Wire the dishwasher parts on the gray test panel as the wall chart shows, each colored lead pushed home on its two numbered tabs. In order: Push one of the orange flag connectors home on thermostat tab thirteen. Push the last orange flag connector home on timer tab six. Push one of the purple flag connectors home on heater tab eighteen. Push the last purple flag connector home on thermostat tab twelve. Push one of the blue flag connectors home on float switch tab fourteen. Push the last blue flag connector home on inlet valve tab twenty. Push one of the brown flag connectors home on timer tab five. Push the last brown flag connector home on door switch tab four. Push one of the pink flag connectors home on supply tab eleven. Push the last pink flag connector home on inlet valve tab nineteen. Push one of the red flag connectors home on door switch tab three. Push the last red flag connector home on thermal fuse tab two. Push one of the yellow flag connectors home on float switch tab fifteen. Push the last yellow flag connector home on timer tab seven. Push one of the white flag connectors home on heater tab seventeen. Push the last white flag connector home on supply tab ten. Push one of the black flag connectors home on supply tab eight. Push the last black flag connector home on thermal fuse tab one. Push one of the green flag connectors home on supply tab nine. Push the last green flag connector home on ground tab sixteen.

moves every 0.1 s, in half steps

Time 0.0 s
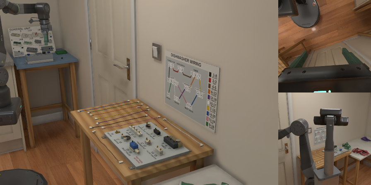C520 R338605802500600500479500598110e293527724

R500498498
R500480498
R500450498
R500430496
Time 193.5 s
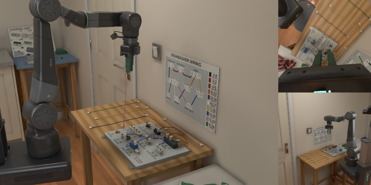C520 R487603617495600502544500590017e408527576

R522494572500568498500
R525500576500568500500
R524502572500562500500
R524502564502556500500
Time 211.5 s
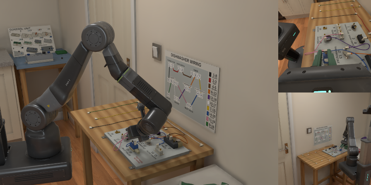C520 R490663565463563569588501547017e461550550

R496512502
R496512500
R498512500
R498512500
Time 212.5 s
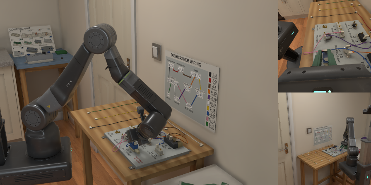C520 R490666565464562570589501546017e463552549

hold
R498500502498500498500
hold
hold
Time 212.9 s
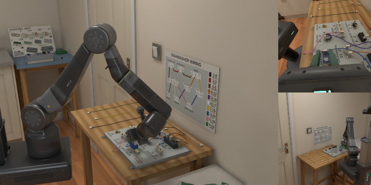C520 R490666565464563569589501546026e463552549

R496498500496500498500
R496492500481500490500
R496486502462500479500
R496482504449500472500
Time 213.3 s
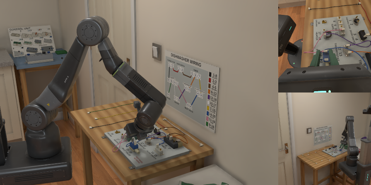C520 R489664565471578555589500546026e456546554

R496484502443498471500
R490492499437498469500
R484498495435498468500
R484500495445498469500
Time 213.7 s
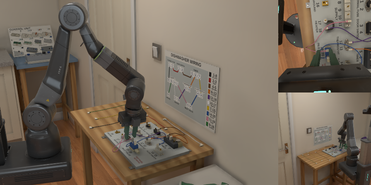C520 R487663565492599514588501547026e437534567

R488502497460498475500
R494506499479500488500
R498510498
R498514498
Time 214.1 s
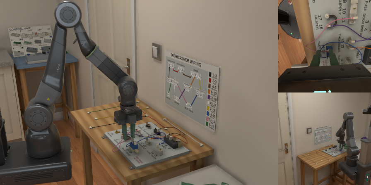C520 R486665565500600500588500547026e431532571

R498514500
R498514500500500500500
R498518500
hold
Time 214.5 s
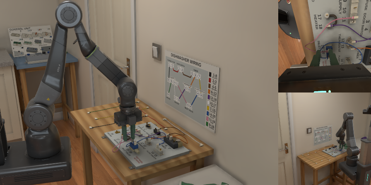C520 R486666565501600501588499547026e432532572

hold
hold
R498488502
R501470506498494502500
R518468526496478498500
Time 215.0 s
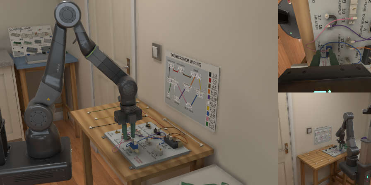C520 R487663565500600500587500549026e430532572

R539482551492460495500
R552496570489444493500
R559504579491436489500
R562506583491434487500
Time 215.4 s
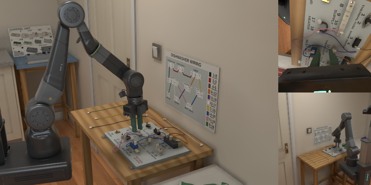C520 R497661579507600495563500578026e432533578

R562506583493434487500
R562506583495434486500
R563504581497434484500
R563504581499434484500
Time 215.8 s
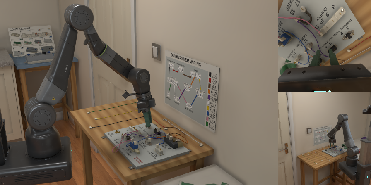C520 R509663595518598495524500597026e438537587

R561508581501436484500
R559512577503438486500
R555518571505442486500
R545530556505452488500
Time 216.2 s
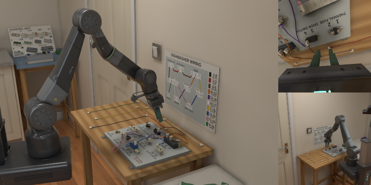C520 R523665613528596507476500597026e445543594

R534540541503466492500
R520540522502484496500
R509534507502496498500
R502518500
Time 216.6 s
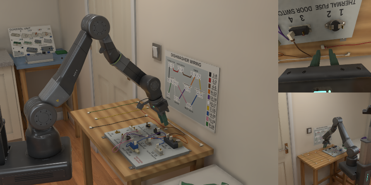C520 R530674621531594515456500590026e453549598

hold
R498500498
hold
hold
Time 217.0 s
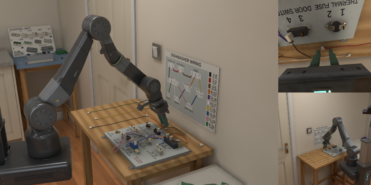C520 R530675621531594515457500590026e453549598

hold
R498498496
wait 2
R500498498
hold
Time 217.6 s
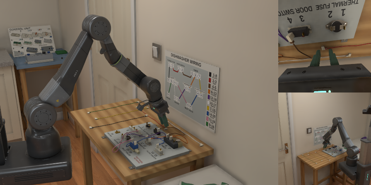C520 R530675620531594515457500590026e453549598

hold
R502508500500496500500
R504516500500494502500
R506518499
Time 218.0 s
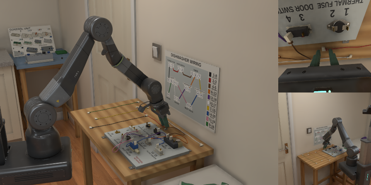C520 R530677620530594516455500589026e455551598

R504514502
R500510502
R500506500
hold
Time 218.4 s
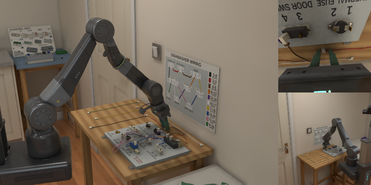C520 R531680620530594516454500589026e457552599

R500500500
R500498500500500500474
hold
R498498498
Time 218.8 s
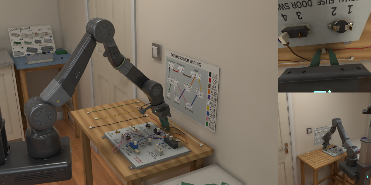C520 R531680621530594516454500589018e457553599

hold
hold
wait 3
R496476498
R488454499500504498500
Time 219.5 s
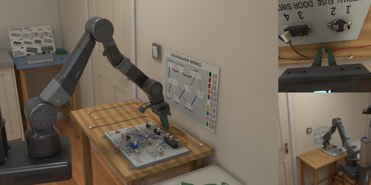C520 R531678621530594516454500589017e456551599

R466450501500514500500
R444458503500522500500
R432462502500528500500
R424464503500530500500
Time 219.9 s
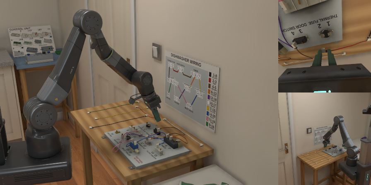C520 R521669621532594511468500595017e444543597

R420468501500532500500
R420474501500532500500
R418482503500534502500
R416490503502534502500
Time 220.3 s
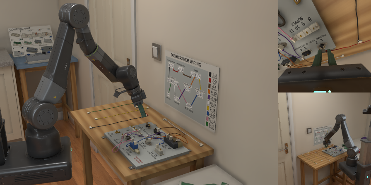C520 R501663622534594502495500600017e431537596

R414496504502534500500
R412504502500536500500
R412514502500538502500
R410522504502538502500
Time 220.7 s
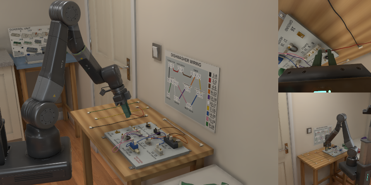C520 R485664623533594494519500598017e422534597

R408532502502538502500
R410540502500538502500
R422544503500532502500
R438546502500526500500
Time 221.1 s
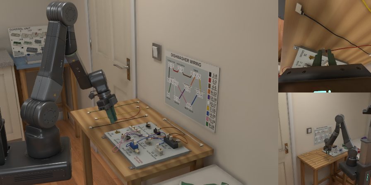C520 R464673623530594485546500589017e417535605

R464544499500516502500
R488538499502506502510
R498522498502500502508
hold
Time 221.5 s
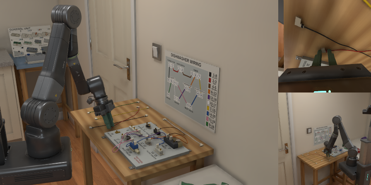C520 R461680624529594484550500587018e419539612

hold
hold
R498490500
R496482502
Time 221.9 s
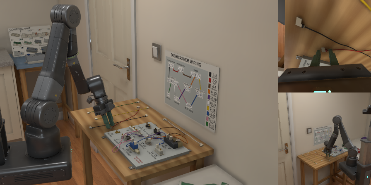C520 R461678624529594484550500587025e419539611

R494478503500500498500
R494478501
R496486500
hold
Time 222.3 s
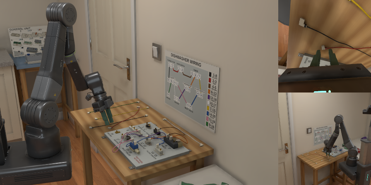C520 R460675624529594484550499587025e415536608

hold
hold
hold
hold
R500500496503500506500
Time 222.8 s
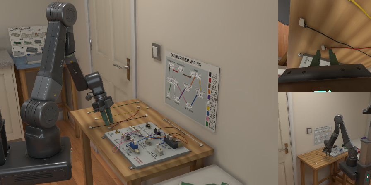C520 R460675624529594484550500587025e416536608

R500500496505500510500
R502498498509500513500
R502498498512502519500
R502500496512502523500
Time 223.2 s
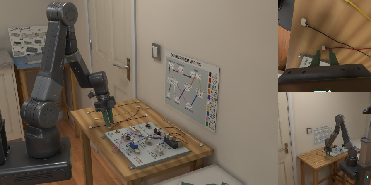C520 R460675624519598489551499586025e417536605

R504500496514500523500
R504500496514500525500
R502500496517502529500
R502500496519502532500
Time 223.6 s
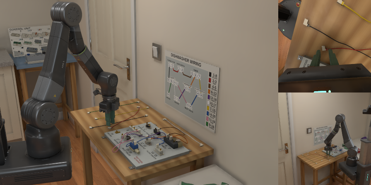C520 R461675623497600502552499586025e422535601

R504500496521500536500
R504500496524500542500
R506500495528500548500
R506500495528500548500
